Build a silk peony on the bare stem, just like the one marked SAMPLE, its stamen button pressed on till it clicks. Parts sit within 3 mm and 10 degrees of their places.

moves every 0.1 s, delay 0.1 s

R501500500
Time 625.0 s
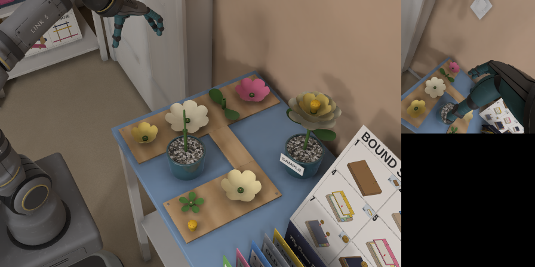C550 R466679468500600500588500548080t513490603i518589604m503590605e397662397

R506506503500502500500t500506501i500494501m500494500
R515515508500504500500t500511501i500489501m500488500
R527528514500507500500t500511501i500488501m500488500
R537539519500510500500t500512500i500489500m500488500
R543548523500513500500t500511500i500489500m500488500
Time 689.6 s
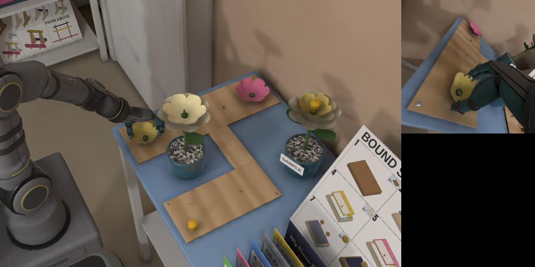C550 R462762468504600501598496522059t513505605i518576605m503577605e407662410

hold
Ri500496500
hold
R501496500
R501491500
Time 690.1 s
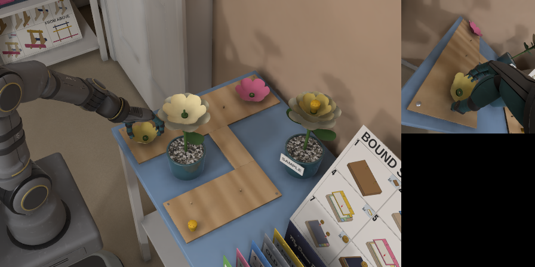C550 R462762468504600501598496522058t513505605i518575605m503576605e407662410

R501485500
R501483499
R501486499
Rt500506500i499496501m500498500
R501497500
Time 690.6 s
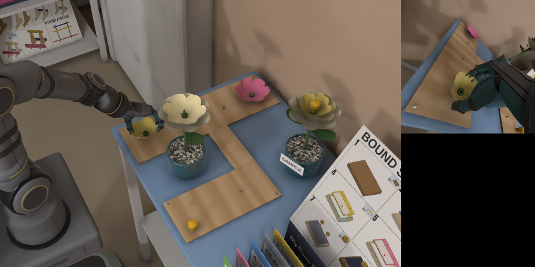C550 R463756468504600501598496522056t513506605i518575606m503575605e404662407

Ri499496500
Rt501506500
hold
R500493500500499500500
R499481501500498501500t500505500
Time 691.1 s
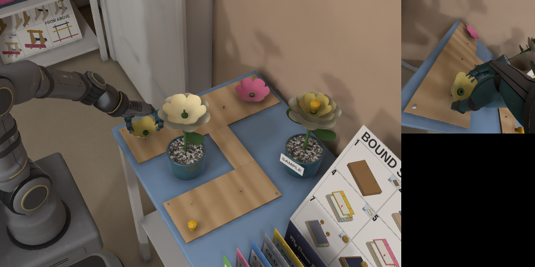C550 R463756468504600501598496522055t513506605i517574605m503575606e404662407

R499463501500497501500t500504500i500498501
R500448501500496501500t500503500e483502471
R502437499500495502500i500498500m500499500
R504432497500494502500t500506500i500496500
R509431493500494503500t500507500i500496500
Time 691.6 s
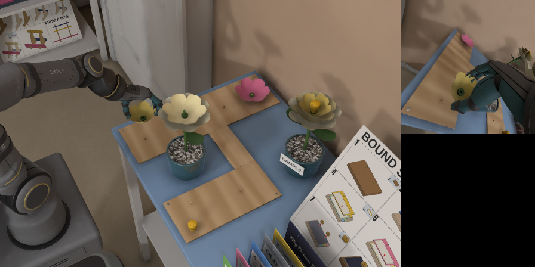C550 R463734468502600501596497528056t513506605i518574605m503574606e397662396

R513432490499494502500
R520435485499494502500t500506500
R526438480499494502500t500505500
R533444474500494502500i500497500
R539451468500494502500t500504500
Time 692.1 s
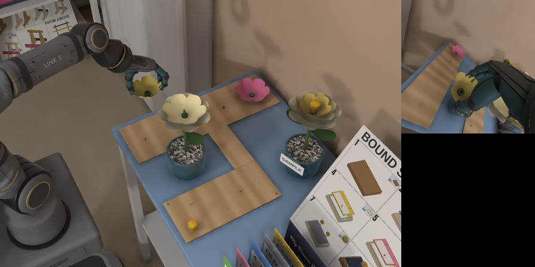C550 R470711462500600501594500535056t513506605i518574605m503574606e396663390

R544462464500494502500i500498500
R547473462499494502500t500503500
R544486464499495501500
R537499471499496501500t500502500i500499500
R525510480m501500500
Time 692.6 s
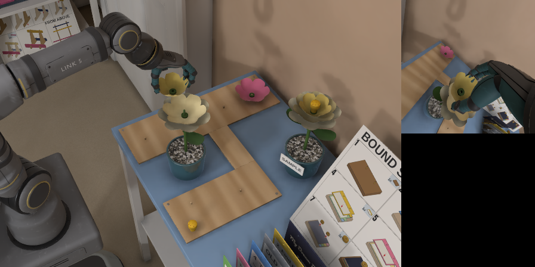C550 R488701447496600500591503542056t513505605i518574605m503574606e401663393

R514518489500498500500
R506519495
R502513498t500503500
hold
R501502500
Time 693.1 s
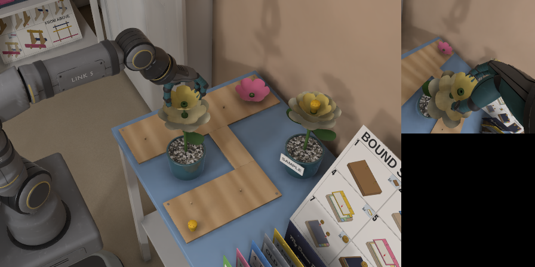C550 R490706445497600500590503543056t513506605i518575605m504575606e402663393

hold
hold
R501503500498502500500
R501506500497503499500
R501509500497503499500
R500510500
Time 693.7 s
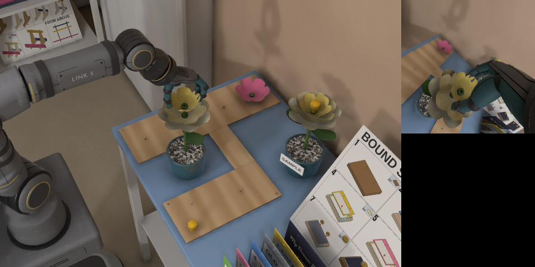C550 R490708446497600497591504541056t513506605i518575605m504575606e402662394

R501510500499501500500
R501510500
R501508500
hold
hold
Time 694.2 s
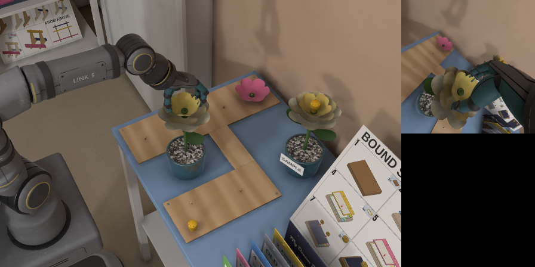C550 R490711446497600497591504540056t513506605i518575605m504575606e402662394

hold
Rt501502500m499499499
R501499500t500501500i500499500m500499500
Rt499500500i500501500m500501500
R501498500t500499500
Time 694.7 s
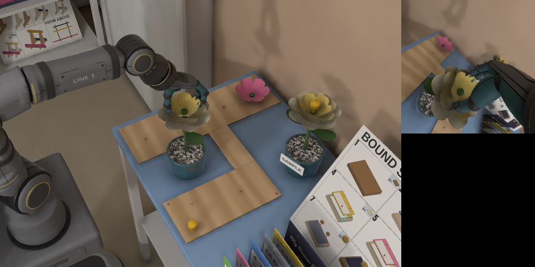C550 R491711446497600497591504540057t513505605i518575605m503575605e402662394

R501497500t500498500i500502500m500502500
R501495500t500497500i500503500m500503500
R500493500t500496500i500504500m500504500
R500488500
R500484500t500497500
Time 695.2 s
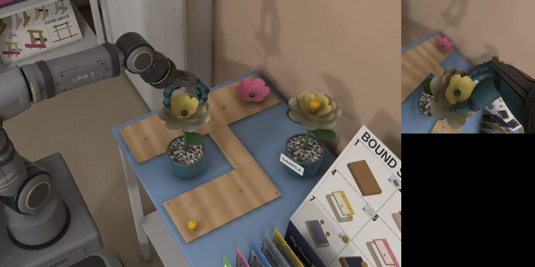C550 R490709446497600497591504540065t513501605i518579605m503579605e401662394

R501486500
R501491500
hold
hold
hold
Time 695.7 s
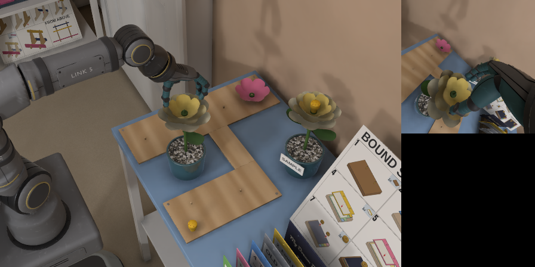C550 R490705446497600497591504540068t513499605i518580605m503580605e402662394

R502494491t500502500i500497500m500498500
R503489480t500507500i500491500m500492500
R504490462501499500500t500511500i500487500m500488500e493503481
R505497446501498499500t500511500i500488500m500488500
R506510437t500510500i500495500m500493500
R506522433500498499500t500503500i500495500m500495500
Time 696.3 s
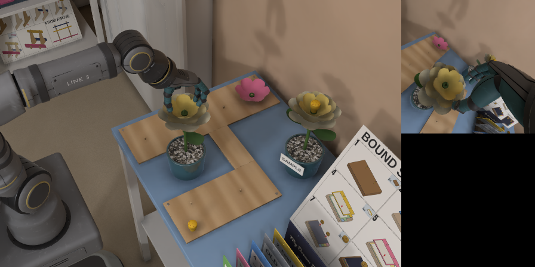C550 R492703434498600498591503542044t513510605i518566605m504567606e399664388

R506534437500498500500t500503500m500496500
R505543441500498500500t500503500
R505552449501498500500t500501500m500499500
R504559456501498499500t500506499i500496499m500497499e500507482
R503565465501498499500t500502500i499500500m500500499e506506484
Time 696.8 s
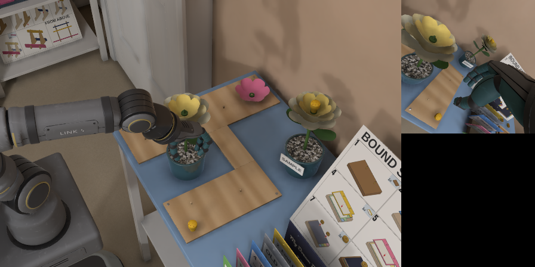C550 R494718410499600499590502544036t513514605i518563605m504563605e396666380

R503568472500498499500t500501500i500501500e511506485
R502570480500498499500m500501500e517505487
R501570486500498499500
R501561492
R500548496500499499500
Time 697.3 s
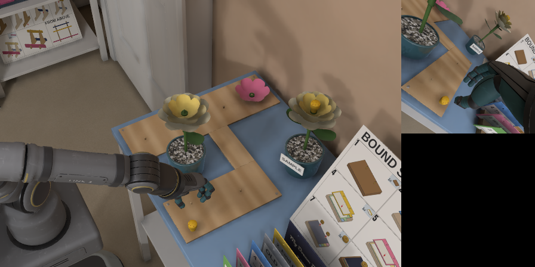C550 R494748399500600500588500547034t513516605i518563605m504563605e402669374

R500529498500499500500
R500514499
hold
hold
hold
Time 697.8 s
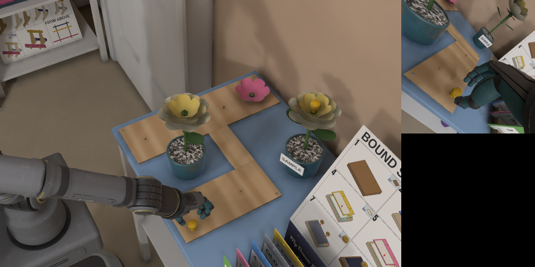C550 R494755399500600500588500548034t513516605i518563605m504563605e406670372

R502508501
R502516501500500499500
R502520501
R501518501
hold
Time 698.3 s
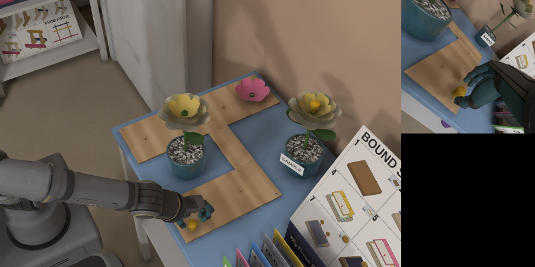C550 R495761399501600500588499548034t513516605i518563605m504563605e409671371

R500506500
R500502500
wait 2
Rt500503500i500498501m500498501
Rt500509500i500492501m500493501
Rt500512500i500488500m500488500
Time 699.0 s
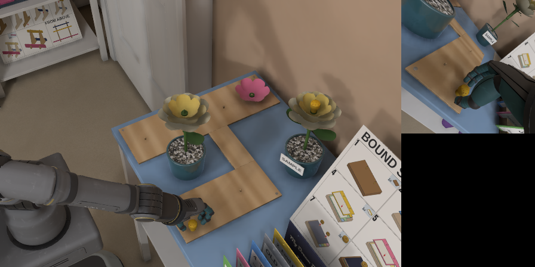C550 R495762399501600500588499548029t513519605i518561606m504560606e410671370

Rt500503499i500497499m500499499
Rt500507498i500495498m500497499
Rt501511497i499493498m500498499
Rt501513497i499491498m500495499
Rt501512497
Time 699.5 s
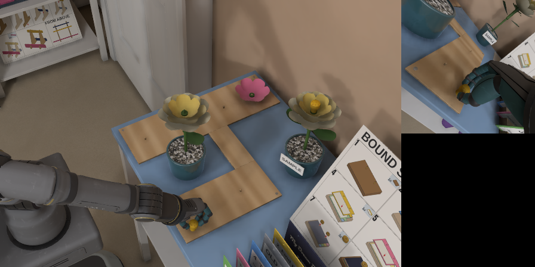C550 R495762399501600500588499548015t513526604i518554605m504555605e410671370

Rt501512496i500491497m500495498
hold
hold
R501493500
R501484501
